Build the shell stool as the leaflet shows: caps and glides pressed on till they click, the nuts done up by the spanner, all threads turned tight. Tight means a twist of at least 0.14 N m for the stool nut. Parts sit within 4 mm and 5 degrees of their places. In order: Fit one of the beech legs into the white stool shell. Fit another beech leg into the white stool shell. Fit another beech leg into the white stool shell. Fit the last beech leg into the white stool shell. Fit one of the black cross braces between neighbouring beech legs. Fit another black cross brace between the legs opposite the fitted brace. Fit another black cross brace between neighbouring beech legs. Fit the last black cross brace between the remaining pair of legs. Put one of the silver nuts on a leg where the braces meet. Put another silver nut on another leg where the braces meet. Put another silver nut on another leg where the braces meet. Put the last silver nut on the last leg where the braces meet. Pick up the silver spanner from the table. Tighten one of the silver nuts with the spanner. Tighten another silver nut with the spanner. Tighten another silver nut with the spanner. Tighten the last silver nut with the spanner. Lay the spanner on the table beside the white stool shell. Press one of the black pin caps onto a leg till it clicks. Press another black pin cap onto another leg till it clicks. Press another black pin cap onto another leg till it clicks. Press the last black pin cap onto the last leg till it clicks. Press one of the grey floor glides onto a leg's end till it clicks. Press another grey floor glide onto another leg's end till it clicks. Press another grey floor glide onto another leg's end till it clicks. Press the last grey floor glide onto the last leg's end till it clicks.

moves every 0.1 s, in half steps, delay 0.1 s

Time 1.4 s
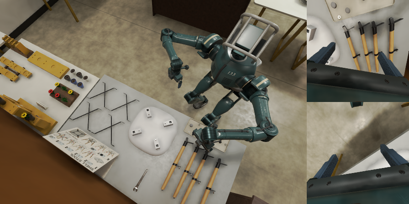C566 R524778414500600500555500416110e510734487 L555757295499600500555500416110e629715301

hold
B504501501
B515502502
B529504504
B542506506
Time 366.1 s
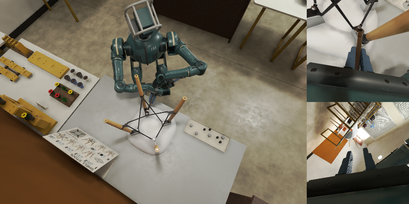C566 R538801443588501547462443573027e419777406 L477787376469571437407489534013e567755426

L489498497501484502500
L498500492
L505500493500506500500
L514498492500518500500
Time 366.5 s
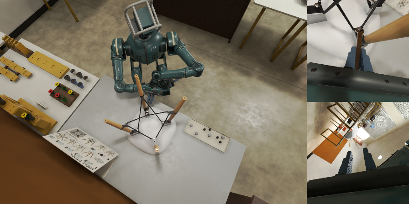C566 R538801443588501547462443573027e419777406 L476787375472571436405489529013e564755425

L526498490500534500500
L533498486500546500500
L533498481499550498500e546504536
L531496478498552497500
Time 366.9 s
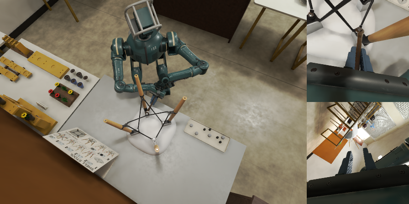C566 R538801444588501547462443573027e419778406 L482787372452572449420488559013e575757432

L529498474496552498500
L527500471496554500500
L524502470497554499500
R500500500 L519500468496552498500
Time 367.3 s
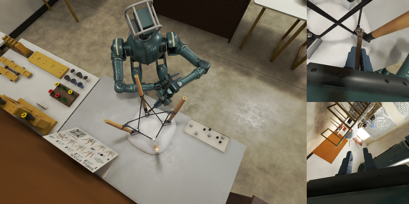C566 R538801443588501547462443573027e419778406 L488787366435571473452488587013e575762433

L516500468495550496500
L513502470496546498500
L512502484497528499500
L512500505499502498500
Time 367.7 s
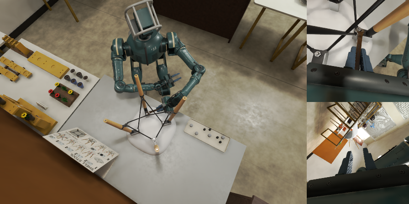C566 R538801443588501547462443573027e419778406 L491787360430571494482490598013e566764426

L508498526499474498500
L493496541499452498500
L484498544500442500500e555468544
L475500540501440502500e538458534
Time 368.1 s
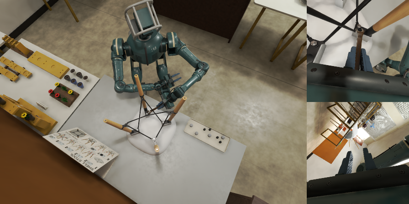C566 R538801443588501547462443573027e419777406 L490787368436572473453491588013e577761434

L472500535501442502500
L467504531501442502500
L470502520501452502500
L483500507501474502500
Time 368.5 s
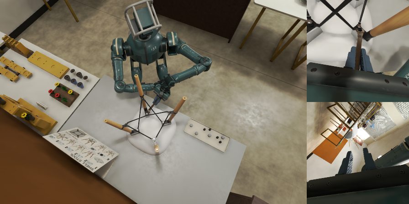C566 R538801444588501547462443573027e419777406 L483787374451571450422490562013e577753435

hold
L502500499500500500500
hold
hold
L490498506500488500500
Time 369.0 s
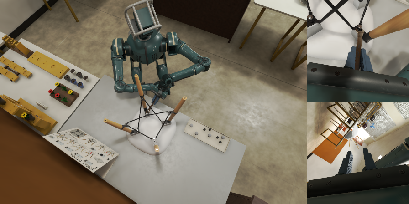C566 R538801443588501547462443573027e419777406 L483787374452571448420490559013e576753434

L481498511500476500500
L474498510500468500500
L474500508500466500500
L475500505500468500500
